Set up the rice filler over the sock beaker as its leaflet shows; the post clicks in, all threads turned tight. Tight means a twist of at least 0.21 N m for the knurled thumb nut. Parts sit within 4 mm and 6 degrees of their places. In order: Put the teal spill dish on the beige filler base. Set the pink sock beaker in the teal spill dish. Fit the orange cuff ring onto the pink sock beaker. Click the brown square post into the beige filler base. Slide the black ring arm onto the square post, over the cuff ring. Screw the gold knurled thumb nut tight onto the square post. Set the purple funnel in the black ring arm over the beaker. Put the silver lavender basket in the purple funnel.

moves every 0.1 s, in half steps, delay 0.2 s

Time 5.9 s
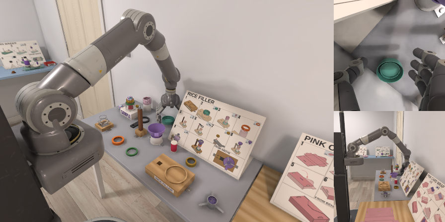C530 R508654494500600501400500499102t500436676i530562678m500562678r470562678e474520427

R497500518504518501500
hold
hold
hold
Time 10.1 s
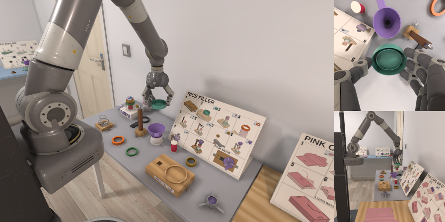C530 R490614469504599511404500528078t500448676i530541677m500549678r470539678e451481396

R502514384497508500500
R511520385497508500500
R517526387499506502500
R526530388499506502500
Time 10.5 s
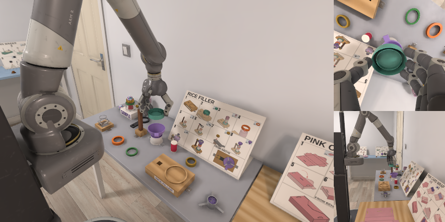C530 R489615442504599511406500533078t500448676i530541677m500549678r470539678e444474382

R534534391497508500500
R537540396498508499500
R542544400500506500500
R550548406500506500500
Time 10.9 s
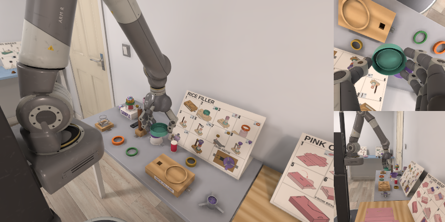C530 R494621418504599510408499538078t500448676i530540677m500549678r470539678e446473375

R554556411498506499500
R553564422498506499500
R548568436
R532560459498502499500
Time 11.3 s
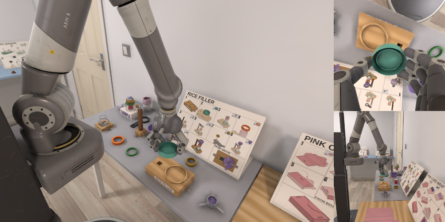C530 R505633396504599510410499543078t500448676i530540677m500549678r470539678e459477370

R517546483
R505524496
hold
hold
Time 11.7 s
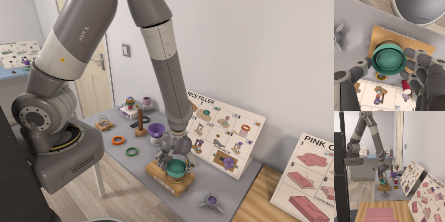C530 R513646387504599510410499544078t500448676i530540677m500549678r470539678e475486366

hold
hold
hold
R499514502
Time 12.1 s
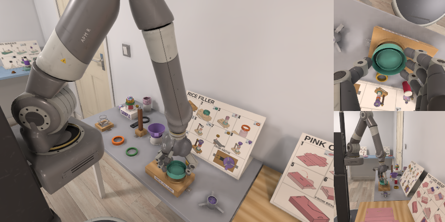C530 R513647386504599510410500544078t500448676i530540677m500549678r470539678e475486367

R500528503503500500500
R502528501
R500518500
R500508500
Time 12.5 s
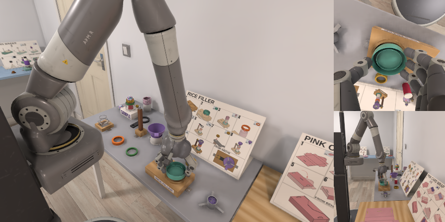C530 R513650387504599510410499544078t500448676i530540677m500549678r470539678e478488366

hold
hold
Rt500508499i500497500m500492499r500498499
Rt500499500i500499500m500499500r500499500
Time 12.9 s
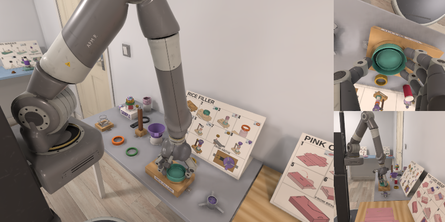C530 R513652387504599511410499544078t500448676i530540677m500549678r470539678e481490366

Rt500499500i500501500m500502500r500502500
Rt500498500i500503500m500503500r500503500
Rt500497500i500505500m500504500r500504500
Rt500492500i500513500m500507500r500512500
Rt500492500i500519500m500507500r500516500
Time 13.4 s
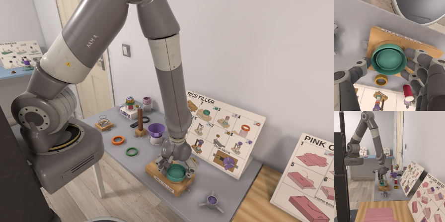C530 R513652387504599511410499544083t500445676i530542677m500551678r470542678e481490366

Rt500496500i500513501m500504500
Rt500499500i500505501r500507500
Rt500501500
Ri500499500
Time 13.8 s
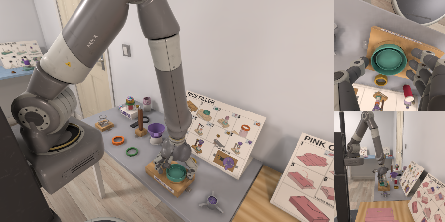C530 R513652387505599511410499544096t500439676i530559678m500558678r470556678e481490366

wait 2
R499476502
R499450509t500504500i500496500m500496500r500496500
R499436536t500505500i500495500m500495500r500495500
R497434569i500495500m500495500r500495500
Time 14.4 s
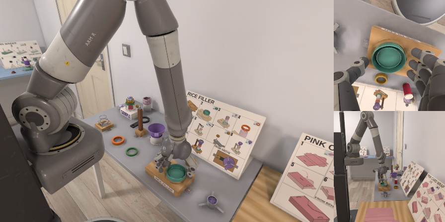C530 R513649387505599511410499544095t500439676i530558678m500558678r470558678e479489366

R497444596500500500500t500503500r500497500
R492458610503500500500t500503500i500498500m500498500r500498500
R488470617t500502500
R485474620503500500500t500506500i500496500m500496500r500496500
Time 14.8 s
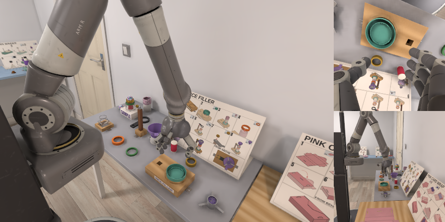C530 R512635404505599511410500544086t500444676i530553678m500553678r470552678e466481372

R481480622t500502500i500499500m500499500r500499500
R478484620503500500500
R478486617504500498500t500499500i500501500m500501500r500501500
R475488617
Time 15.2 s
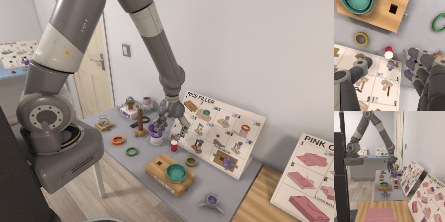C530 R508630431505599512411499545080t500447676i530550678m500550678r470550678e461481384

R471490619
R469490618503500500500
R466492616504500498500e477520560
R463494616
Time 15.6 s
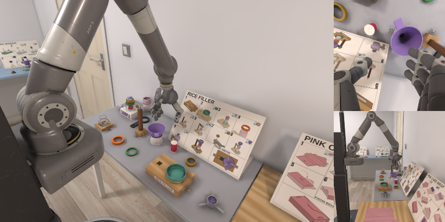C530 R502628457506599513411499545081t500447676i530551678m500551678r470551678e457484397

R460496617
R460498614504500498500
R458500613
R456500613
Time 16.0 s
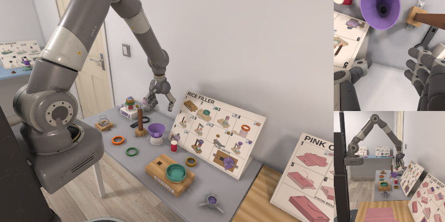C530 R494626484507599515411500545081t500447676i530551678m500551678r470551678e453489410

R453504614503500500500
R452506611504500498500
R449508609
R445510608504500498500
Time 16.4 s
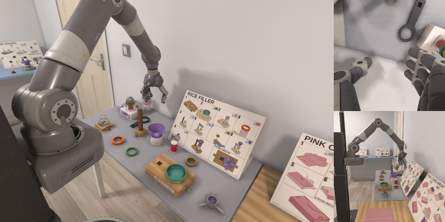C530 R484627509508598516411500545081t500447676i530551678m500551678r470551678e448498424

R444518602
R445524594
R459530567e472554542
R478530538504500498500e481536526
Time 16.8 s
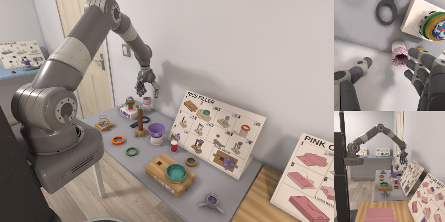C530 R471630533509598517411500545081t500447676i530551678m500551678r470551678e442510437

R492518514e493516510
R498504503
hold
hold
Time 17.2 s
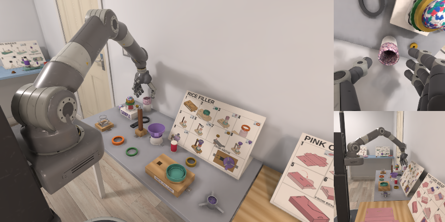C530 R467635540510598518411501545081t500447676i530551678m500551678r470551678e438520444

R503516502
R504530505t500504500i500496500m500496500r500496500
R502538504t500512500i500488500m500488500r500488500
R502534501t500512500i500488500m500488500r500488500
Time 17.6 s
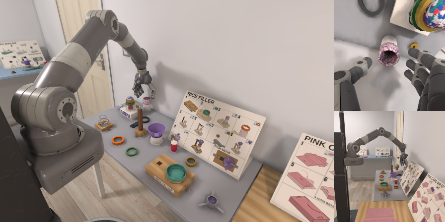C530 R467637541510598519411500545081t500447676i530551678m500551678r470551678e438521444

R502530501t500512500i500488500m500488500r500488500
R500526500t500501500i500499500m500499500r500499500
R500516500t500505499i500497499m500497499r500498499
Rt500510498i500496499m500495499r500496499
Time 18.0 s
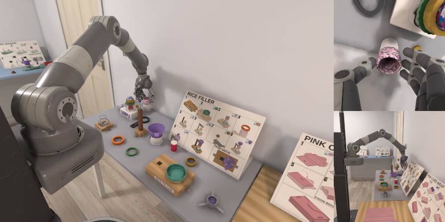C530 R467645541510598519411500545056t500459676i530538678m500538678r470538678e439525447

Rt500516497i500492499m500491499r500492499
hold
Rt500512497i500494499m500487498r500494499
Rt500512497i500495499m500484497r500495499
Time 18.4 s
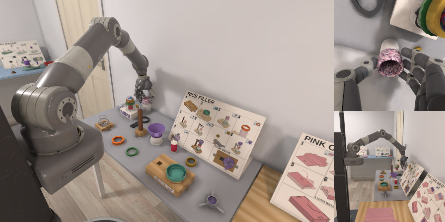C530 R467646541510598519411500545053t500464675i530533677m500540678r470533677e439527447

Rt500511498m500483497r500496500
Rt500512498i500497500m500482497r500496500
hold
hold
R501478498
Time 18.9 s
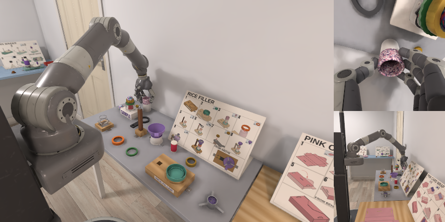C530 R467646541510598519411500545052t500465675i530528677m500540679r470528677e439526447

R503452495
R514424478
R525412459
R537416438499500502500
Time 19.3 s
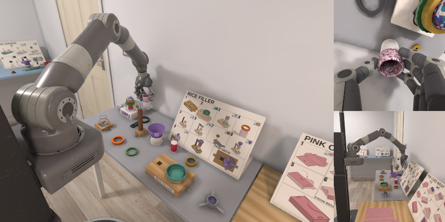C530 R468639540510598519411500545052t500464676i530528677m500540679r470528677e439523445

R546430422
R550446410
R550456403
R549468397499500502500
